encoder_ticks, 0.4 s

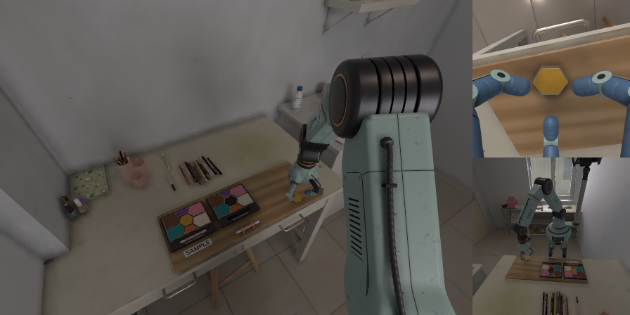R joints 31 30 103 9 38 -88, 400 -256 800, 0 0 -100, 64 77 0, 49, tips 0 -33 133, 28 16 133, -28 16 133. Torso joints 193. Base. Camera 51 172 1447, 65 -33 -68, -46 -89 0
2401,2392,3224,2153,2476,1046,49,0,-33,133,28,16,133,-28,16,133,193,0,0,2048

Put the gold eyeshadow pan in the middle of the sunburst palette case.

2401,2394,3224,2150,2473,1049,49,0,-33,134,28,16,133,-29,16,133,193,0,0,2048
